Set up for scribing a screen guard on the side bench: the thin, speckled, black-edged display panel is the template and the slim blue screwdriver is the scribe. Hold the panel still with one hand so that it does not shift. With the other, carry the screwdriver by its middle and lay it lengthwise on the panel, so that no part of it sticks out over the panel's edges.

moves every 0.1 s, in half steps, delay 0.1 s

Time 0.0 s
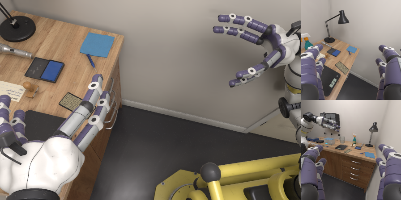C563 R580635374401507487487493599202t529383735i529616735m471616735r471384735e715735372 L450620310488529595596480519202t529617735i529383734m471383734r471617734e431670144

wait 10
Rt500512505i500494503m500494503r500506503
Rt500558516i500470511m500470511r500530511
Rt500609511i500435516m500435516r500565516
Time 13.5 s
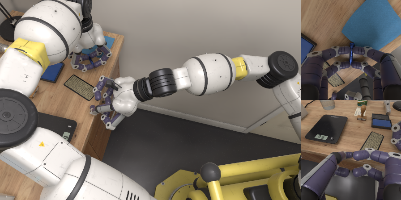C563 R457703344422562498498500600000t500498733i529518673m471518673r471482673e637658372 L446706404499600500587500549005t529517710i529486711m471486711r471514711e430606288

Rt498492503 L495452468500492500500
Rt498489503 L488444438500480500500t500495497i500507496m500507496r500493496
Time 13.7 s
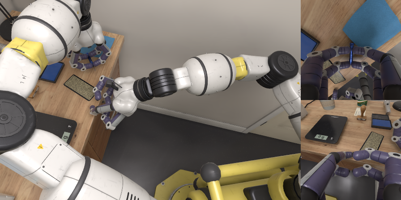C563 R457702344422562498498500600000t500496734i529518673m471518673r471482673e637658372 L445701401499600500586500550005t529517710i529486711m471486711r471514711e430604284

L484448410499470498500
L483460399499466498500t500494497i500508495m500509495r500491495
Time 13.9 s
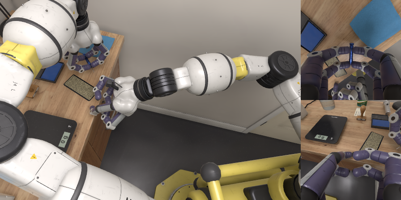C563 R457702344422562498498500600000t500492735i529518673m471518673r471482673e638658372 L444695392499600501581500559005t529517710i529486711m471486711r471514711e427601275

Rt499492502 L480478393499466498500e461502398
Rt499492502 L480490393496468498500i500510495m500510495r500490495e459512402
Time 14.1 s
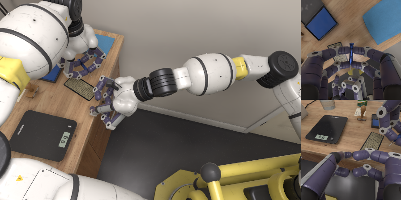C563 R457702344422562498498500600000t500492735i529518673m471518673r471482673e638658372 L442693383499600502574499567005t529516710i529486711m471487711r471514711e425600269

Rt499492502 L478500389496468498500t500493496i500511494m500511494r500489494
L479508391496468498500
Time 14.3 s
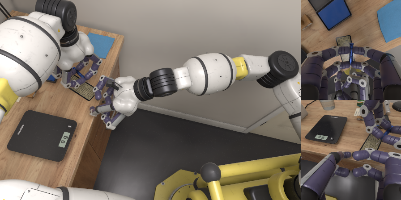C563 R457702344422562498498500600003t500490735i529518673m471518673r471482673e638658372 L440692372499600502566499575005t529516710i529486711m471487711r471514711e420602257

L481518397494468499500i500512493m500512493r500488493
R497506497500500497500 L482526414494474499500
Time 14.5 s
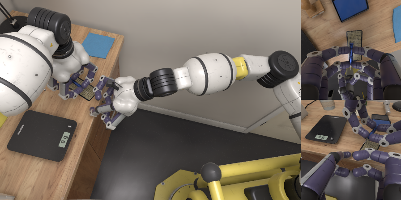C563 R457702344422562498498500600003t500489735i529518673m471518673r471482673e638658372 L438693361500600503556498583005t529516710i529486711m471487711r471514711e416605245

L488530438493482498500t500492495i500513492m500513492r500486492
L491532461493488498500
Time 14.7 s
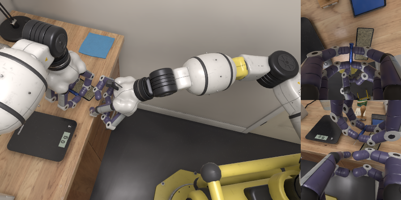C563 R457702344422562498498500600004t500489736i529518673m471518673r471482673e638658372 L437696352500600503548498588005t529516710i529486711m471487711r471514711e413609236

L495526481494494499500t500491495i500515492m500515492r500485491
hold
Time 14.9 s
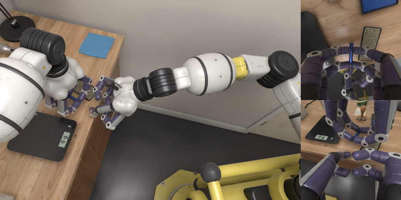C563 R457702344422562498498500600004t500488736i529518673m471518673r471482673e637658372 L436700349500600502545498589004t529516710i529486711m471487711r471514711e410613232

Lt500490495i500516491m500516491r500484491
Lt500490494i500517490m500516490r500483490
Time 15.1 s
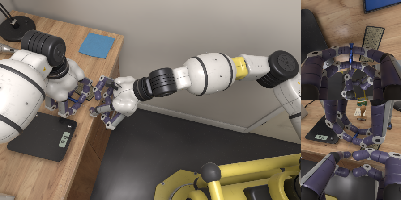C563 R457702344422563499498500600004t500488736i529518673m471518673r471482673e637658372 L436700348500600501545499590004t529516710i529486711m471487711r471514711e410613232

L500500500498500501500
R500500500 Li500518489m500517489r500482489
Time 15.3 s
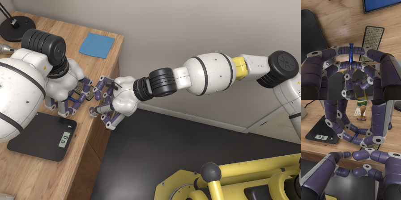C563 R457702344422563499498500600004t500488736i529518673m471518673r471482673e637657372 L436700348500600500545500589004t529516710i529486711m471487711r471514711e411612233

R500488503
R499474518500506500500 L499498506
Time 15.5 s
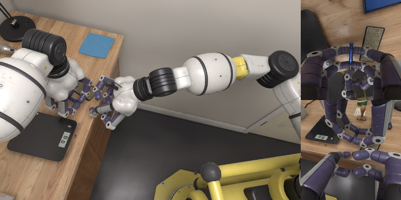C563 R457702344422563498498500600006t499487736i529518673m471518673r471482673e637657372 L436700348500600500545500590004t529516710i529486711m471487711r471514711e411612233

R500462541500514500500t500507500 L500492516500502500500
R500468561500520500500t501512499 L501488530500504500500
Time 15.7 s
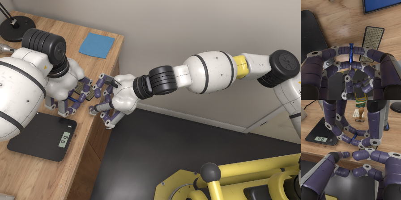C563 R457699347422563501501500600007t499485736i529518673m471518673r471482673e637656371 L436700349500600500545500589004t529516710i529486711m471487711r471514711e411612233

R501486571500522500500t501513498 L501486543500506500500
R501506566500522500500t501508498 L501488553500506500500
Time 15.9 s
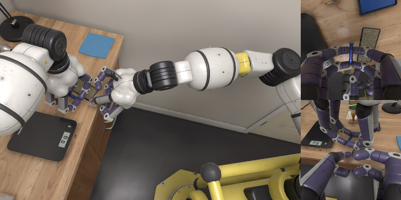C563 R457695356423563508510500599000t500497736i529518673m471518673r471482673e638652371 L436698354500600500547500588004t529516710i529486711m471487711r471514711e413608238

R501520553500516500500 L501494556500506500500
R501524533501510502500 L500502557501506502500
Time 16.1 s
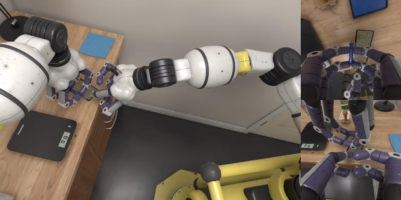C563 R457697361424563512516501599000t500499735i529518673m471518673r471482673e638652371 L436697358500600499548501587004t529516710i529486711m471487711r471514711e414607241

R500526516 L500510554503506500500
R499522506 L500512548503506500500
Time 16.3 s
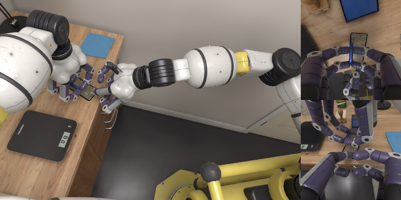C563 R457700364424563514518501598000t500500734i529518673m471518673r471482673e638653371 L436698366500600499551501586004t529516710i529486711m471487711r471514711e418604251

R500518500 L500512536
R502510499 L500510523
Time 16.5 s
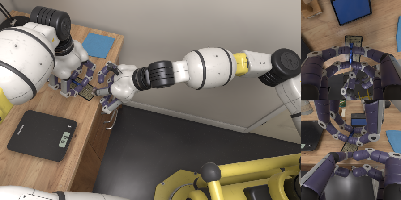C563 R457701364424563514518501598000t500500734i529518673m471518673r471482673e638654371 L436699369500600498552501585004t529516710i529486711m471487711r471514711e418603253

hold
hold
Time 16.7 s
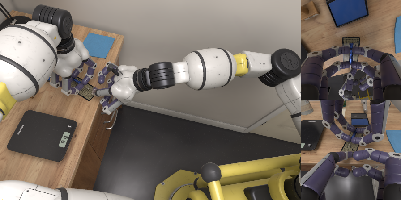C563 R457702364423562514518500598000t501501734i529518673m471518673r471482673e638654372 L436700371500600499552501585004t529516710i529486711m471487711r471514711e419603256

hold
L500500500503502500500
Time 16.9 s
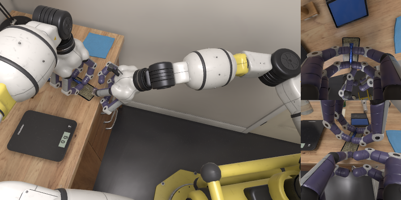C563 R457702364423562514518500598000t501501734i529518673m471518673r471482673e638654372 L436700371500600499552501585004t529516710i529486711m471487711r471514711e419603256

Rt498499501
hold
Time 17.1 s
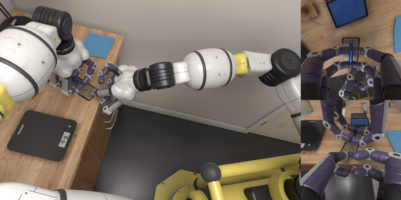C563 R457702364423562514518500598000t501501734i529518673m471518673r471482673e638654372 L436700371500600500553500585004t529516710i529486711m471487711r471514711e419603255

L499504498
L499510498500498500500
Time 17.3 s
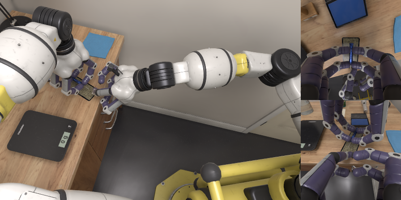C563 R457701364423562514519500598000t500501735i529518673m471518673r471482673e638654372 L436700371500600500553500585004t529516710i529486711m471487711r471514711e419603255

L497516500
Rt499498500 L498522501499498498500
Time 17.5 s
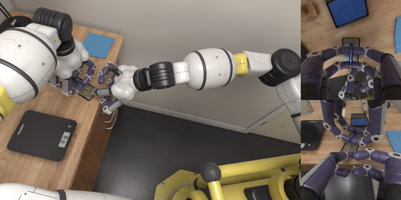C563 R457701364423562514518500598000t500501735i529518673m471518673r471482673e638654372 L436702371500600500552500585004t529516710i529486711m471487711r471514711e418604255

L500522500e493514503
L500520500500498500500
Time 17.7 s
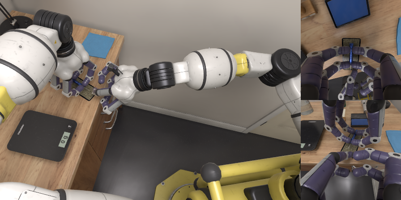C563 R457701364423562514519500598000t501501735i529518673m471518673r471482673e638654372 L436704371500600500552500585004t529516710i529486711m471487711r471514711e418605256

Rt498498500 L500514500
L500512500
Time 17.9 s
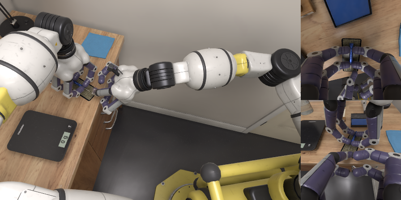C563 R457702364423562514519500598000t501501735i529518673m471518673r471482673e638654372 L436706371500600500551500586004t529516710i529486711m471487711r471514711e417606256

Rt498497500 L498508501
Rt498498500 L498506501
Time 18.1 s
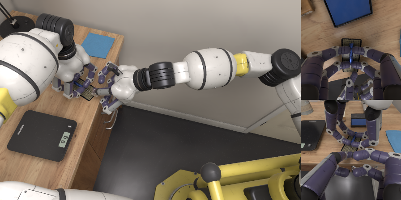C563 R457701364423562514518500598000t500500735i529518673m471518673r471482673e638654372 L436707371500600500551500586004t529516710i529486710m471487711r471514711e417606256

Rt498499500
Rt498497500 L500502500
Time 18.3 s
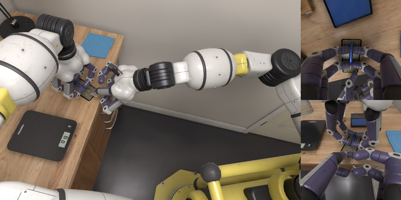C563 R457701364423562514519500598000t500499735i529518673m471518673r471482673e638654372 L436707371500600500551500586004t529516710i529486710m471487711r471514711e417606256

Rt499501499
Rt499497500
Rt499500500 Lt500495497i500509495m500509495r500490495
Rt499495501 Lt500501500i500501500m500501500r500499500
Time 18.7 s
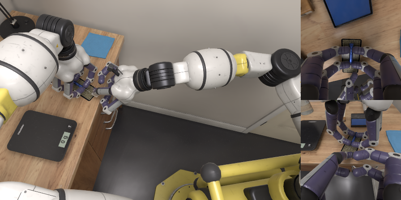C563 R457702364423562514518500598000t500501734i529518673m471518673r471482673e638654372 L436707371500600500551500586004t529516710i529486710m471487711r471514711e417606256

Lt500502500i500498500m500498500r500502500
Rt499491502 Lt500504500i500496500m500496500r500504500
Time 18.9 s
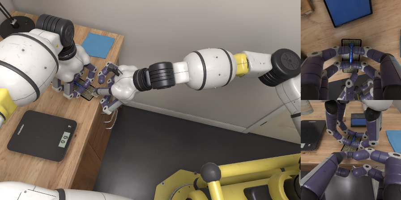C563 R457702364423562514519500598000t500500734i529518673m471518673r471482673e638654372 L436707371500600500551500586005t529517710i529486711m471487711r471514711e417606256

Lt500510500i500488500m500488499r500512499
R499506498t499488503 Lt500510501i500488500m500488500
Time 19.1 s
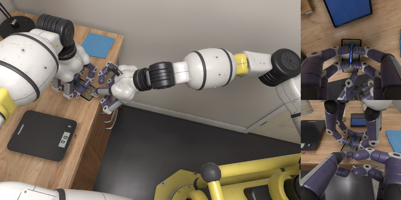C563 R458702364423562514519500598000t500498734i529518673m471518673r471482673e638654372 L436707371500600500551500586008t529518710i529485710m471485711r471515711e417606256

Rt499491502 Lt500505500i500492500m500492500r500507500
Rt498490502 Lt500499500i500498500
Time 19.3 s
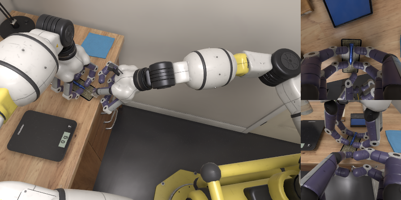C563 R458701365423562514519500598000t500494735i529518673m471518673r471482673e638654372 L436707371500600500551500586026t529527711i529475710m471476710r471524710e417606256

Rt498489502 Lt500498500
hold
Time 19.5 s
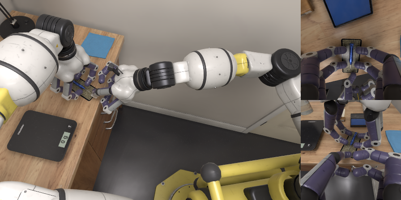C563 R458701365423562514519500598000t500492735i529518673m471518673r471482673e638654372 L436707371500600500551500586026t529526710i529474711m471475711r471525711e417606256

L500496500
L500490500
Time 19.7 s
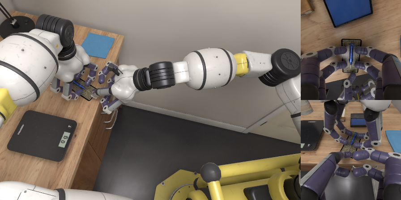C563 R457702365423562514519500598002t500491735i529518673m471518673r471482673e638654372 L436707371500600500551500586025t529525711i529475710m471475711r471525711e417606256

L500476500
L500460500
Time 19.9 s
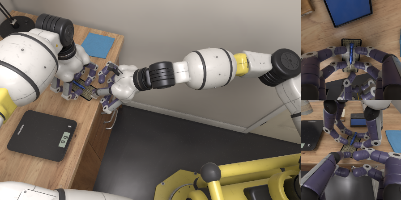C563 R458701365423562514519500598003t500490735i529518673m471518673r471482673e638654372 L436706371500600500551500586025t529525711i529475710m471475711r471525711e417605255

R497504497 L500440497507500502500
R497498497 L501422489518500506500
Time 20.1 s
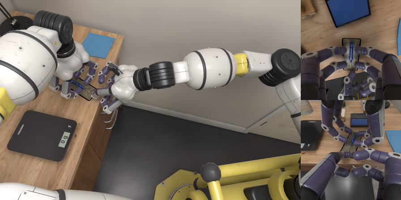C563 R458701365423562514519500598003t500490735i529518673m471518673r471482673e638654372 L436702371500600500551500586025t529525711i529475710m471475711r471525711e418605255

R499484496 L503414475528500509500e472522404
R501466494 L506420462533500509500e448570393
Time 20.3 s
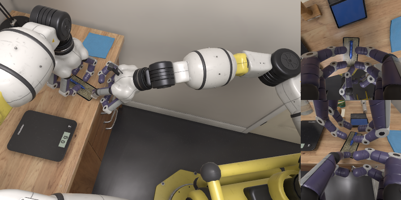C563 R457701365423562514519501598004t499489735i529518673m471518673r471482673e638654372 L436694370498600506551496586025t529525711i529475710m471475711r471525711e418603249

R506448498t500506501 L503436459533500509500e442594403
R518430491t501510500 L503450459528500509500e456586420
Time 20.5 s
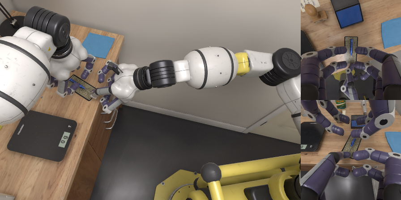C563 R458698364423562514518500598005t499487736i529518673m471518673r471482673e638652371 L436685367494598519552487585025t529525711i529475710m471475711r471525711e412610237

R535414482 L505466468518502506500
R554422475 L505484483
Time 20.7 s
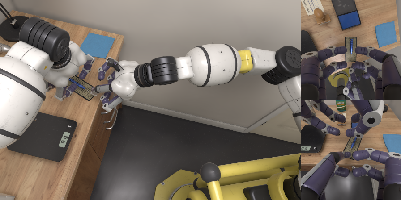C563 R459691363423562514519500598000t499492737i529518673m471518673r471482673e640649371 L436679363491595530552479583025t529525711i529475710m471475711r471525711e407620228

R565436469t500504499
R575452465t500503499
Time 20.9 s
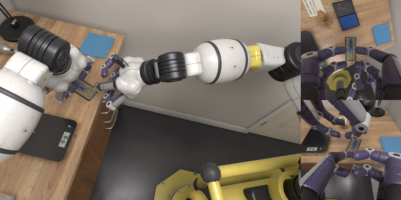C563 R465682360423562515519500598000t500497736i529518673m471518673r471482673e644643372 L437676361489593535553476581025t529525711i529475710m471475711r471525711e406624224

R574458464
R563472470
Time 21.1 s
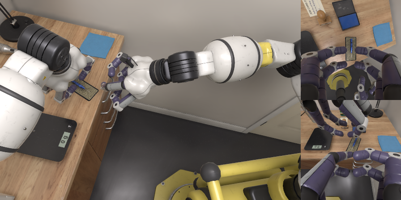C563 R472677357423562515519500598000t500499735i529518673m471518673r471482673e650639374 L437677361490594533553477581025t529525711i529475710m471475711r471525711e406623225

R544484478
R521494488
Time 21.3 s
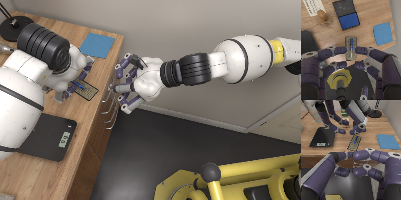C563 R479673354423561515519500598000t500500735i529518673m471518673r471482673e656636375 L437677361490594533553477582025t529525711i529475710m471475711r471525711e406623225

hold
hold
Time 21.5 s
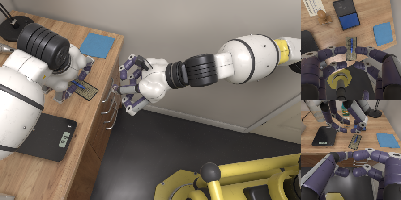C563 R482672352423562515519500598000t500500735i529518673m471518673r471482673e658636375 L437677361490594533553477582025t529525711i529475710m471475711r471525711e406623225

hold
hold
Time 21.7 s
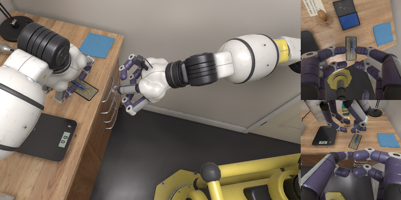C563 R482672352423563514519500598000t500500735i529518673m471518673r471482673e658636375 L437677361490594533553477582025t529525711i529475710m471475711r471525711e406623225

hold
hold
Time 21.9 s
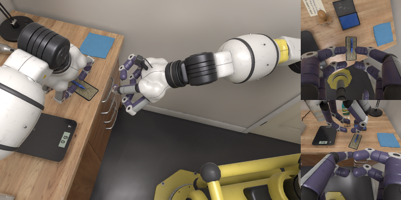C563 R482672352423563514519500598000t500500735i529518673m471518673r471482673e658636375 L437677361490594533553477582025t529525711i529475710m471475711r471525711e406623225

hold
hold
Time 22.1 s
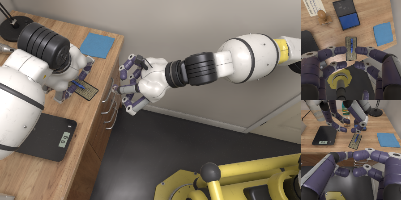C563 R482672352423563514519500598000t500500735i529518673m471518673r471482673e658636375 L437677361490594533553477582025t529525711i529475710m471475711r471525711e406623225

hold
hold
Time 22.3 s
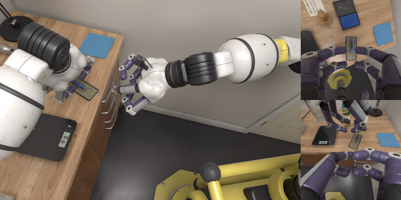C563 R482672352423563514519500598000t500500735i529518673m471518673r471482673e658636375 L437677361490594533553477582025t529525711i529475710m471475711r471525711e406623225

hold
hold
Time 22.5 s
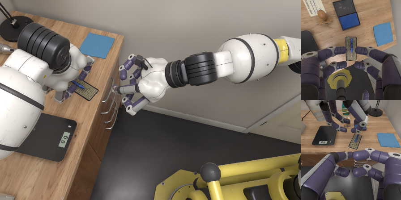C563 R482672352423563514519500598000t500500735i529518673m471518673r471482673e658636375 L437677361490594533553477582025t529525711i529475710m471475711r471525711e406623225

done
